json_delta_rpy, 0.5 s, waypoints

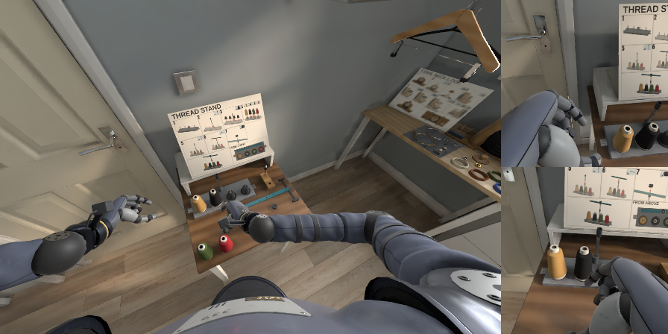R 381 68 155, -2 55 -84, 100 5 1, 46, tips 15 5 124, 15 88 125, 6 44 74, -10 41 65, -22 39 59. L 391 285 271, 28 -50 -82, -87 -50 1, 27, tips 15 -18 124, 15 -76 125, 6 -43 74, -10 -40 66, -21 -40 59. Base. Camera 126 -8 766, 63 -7 -77, -10 -99 0

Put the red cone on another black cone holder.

{"right": {"position": {"x": -49.3, "y": -15.4, "z": -26.4}, "rotation": {"roll": -0.9, "pitch": 0.4, "yaw": 7.0}, "grip": 0.49, "thumb": {"thumb_x": 0.0, "thumb_y": 0.1, "thumb_z": 0.0}, "index": {"index_x": 0.0, "index_y": 0.2, "index_z": 0.0}, "middle": {"middle_x": 0.0, "middle_y": 0.0, "middle_z": 0.2}, "ring": {"ring_x": 0.0, "ring_y": 0.0, "ring_z": 0.8}, "little": {"little_x": 0.3, "little_y": 0.0, "little_z": -0.5}}, "left": {"position": {"x": 0.2, "y": -0.2, "z": 0.0}, "rotation": {"roll": 0.3, "pitch": 0.1, "yaw": 0.1}, "thumb": {"thumb_x": 0.1, "thumb_y": 0.3, "thumb_z": 0.0}, "index": {"index_x": 0.0, "index_y": 0.4, "index_z": 0.0}, "middle": {"middle_x": 0.0, "middle_y": 0.0, "middle_z": 0.1}, "ring": {"ring_x": -0.1, "ring_y": 0.0, "ring_z": -0.2}, "little": {"little_x": -0.6, "little_y": 0.0, "little_z": -0.5}}, "base": {"forward": -0.1, "left": 0.0, "turn_left": 0.0}}
